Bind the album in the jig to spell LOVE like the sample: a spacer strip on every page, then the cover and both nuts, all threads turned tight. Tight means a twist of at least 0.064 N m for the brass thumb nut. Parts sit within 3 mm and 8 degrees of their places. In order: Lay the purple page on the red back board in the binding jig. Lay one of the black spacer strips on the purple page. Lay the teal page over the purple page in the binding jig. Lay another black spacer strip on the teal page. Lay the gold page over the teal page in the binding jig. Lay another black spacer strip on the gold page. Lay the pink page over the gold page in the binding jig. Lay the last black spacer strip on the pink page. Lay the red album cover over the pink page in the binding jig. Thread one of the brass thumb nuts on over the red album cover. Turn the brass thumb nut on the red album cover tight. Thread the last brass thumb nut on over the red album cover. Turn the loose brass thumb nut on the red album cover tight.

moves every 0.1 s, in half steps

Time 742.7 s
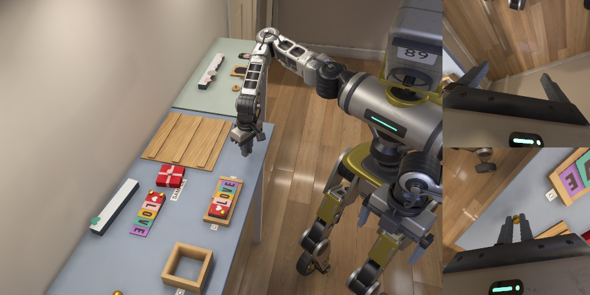C543 R510726478500600501431500428015e533654544 L579675355500600500562500421110e643633324

R450484410500426500500
R448488409500426500500
R450490410500426500500e430508423
R450492410497426500500
R447494410499426502500
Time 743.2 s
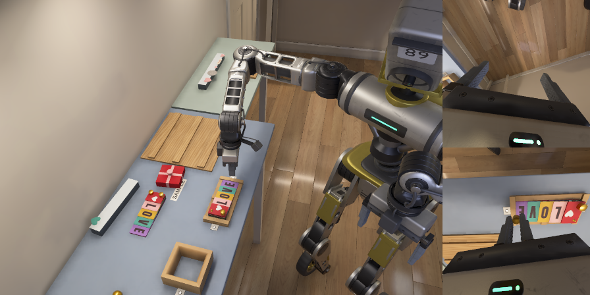C543 R496723452500600500495500400015e513658522 L579675355500600500562500421110e643632324

R449500412500426500500
R450504410500426500500
R450506410499426502500
R450508413499428502500
R456510425499432502500
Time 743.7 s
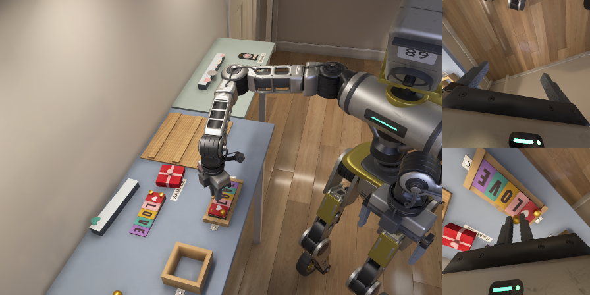C543 R484724430500600501556500417015e503661496 L579675355500600500562500421110e643632324

R466510442499442502500
R481514468499466502500
R493516490
R499512502
R500504503500500500500
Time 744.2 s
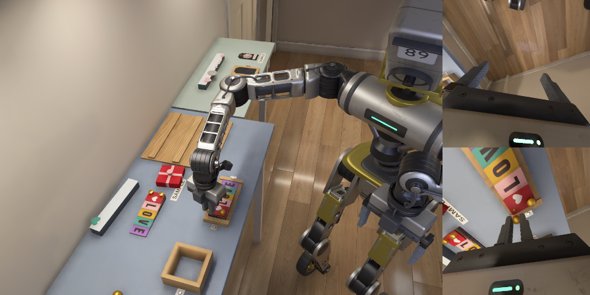C543 R478727419500600500581500441015e502662486 L579675355500600500562500421110e643632324

hold
hold
R507500510
R513502520
R509506514
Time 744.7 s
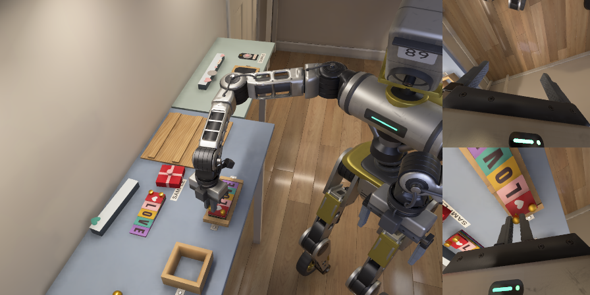C543 R480728422500600500581500441015e502662489 L579675355500600500562500421110e643632324

R504508505e499494502
R500510500
R498508499
hold
hold
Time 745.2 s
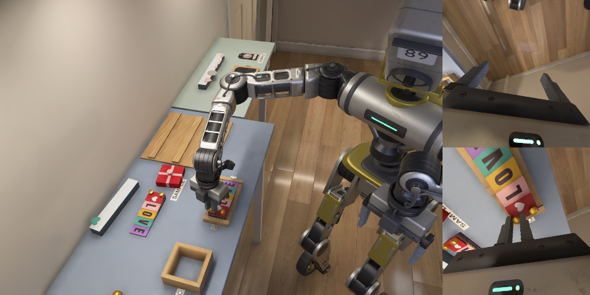C543 R480730422500600500581500441015e502662489 L579675355500600500562500421110e643633324

R500500500
hold
R500500500500508500500
R500500500500550500500
R500500500500594500500
R500500500500612500500
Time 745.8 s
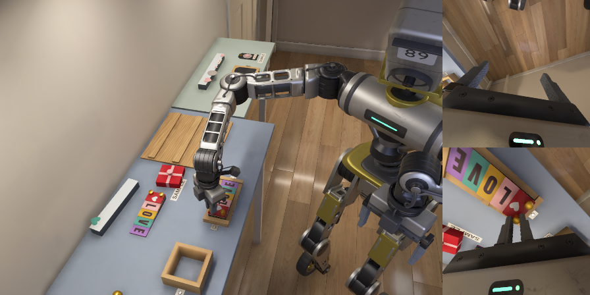C543 R480730422500600500544500410015e502663489 L579675355500600500562500421110e643633324

R500500500500616500500
R500500500500618500500
R500500500500618500500
R500500500500616500500
R500500500500616500500
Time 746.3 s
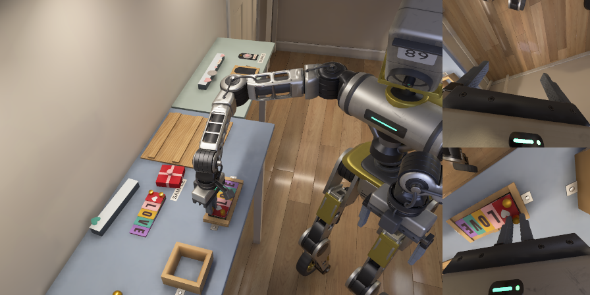C543 R480730422500600500448500415015e502664489 L579675355500600500562500421110e643633324

R500500500500618500500
R500500500500618500500e500494503
R500500500500618500500
R500500500500618500500
R500500500500616500500
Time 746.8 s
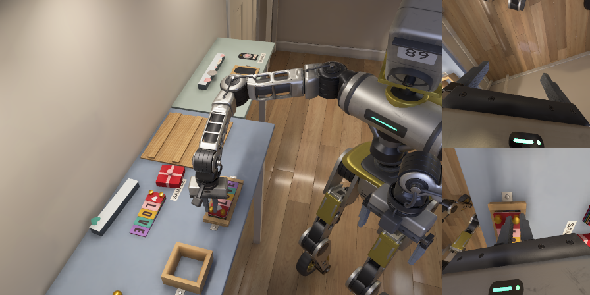C543 R480730422501600500402501522015e502664489 L579675355500600500562500421110e643633324

R500500500500616500500
R502500501502618501500
R502500501502618501500
R499500502500618500500
R499500502500618500500
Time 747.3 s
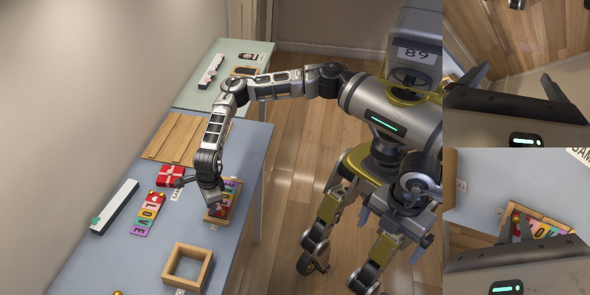C543 R480730422500600500477500597015e503666490 L579675355500600500562500421110e643633324

R499500502500618500500
R502502501500616500500e500500500
R502500501500616500500
R502500501500618500500
R499500502500618500500
